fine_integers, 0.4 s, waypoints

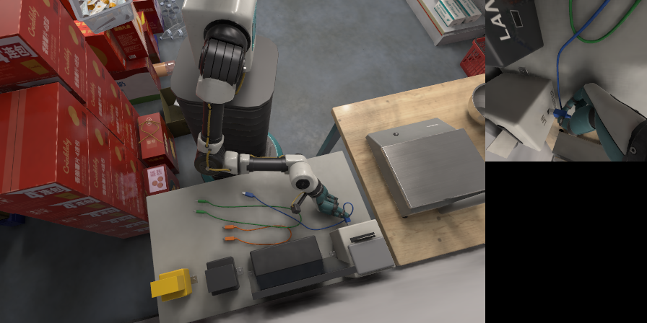R 449 -437 895, 95 -32 -5, -6 -2 -100, 1, tips 17 36 124, 16 60 125, 7 45 62, -10 43 56, -22 42 51. Base. Camera 150 -656 1844, -8 36 -93, 99 15 -3
44918,-43691,89517,-11008,14714,-14460,143,1702,3572,12425,1576,5961,12539,658,4467,6232,-1006,4268,5585,-2223,4162,5101,0,0,0

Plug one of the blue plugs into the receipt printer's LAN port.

45071,-44415,89627,-11006,14695,-14464,0,1722,4726,12036,1759,4833,12154,650,4472,6274,-1023,4256,5628,-2158,4178,5167,12,-13,5
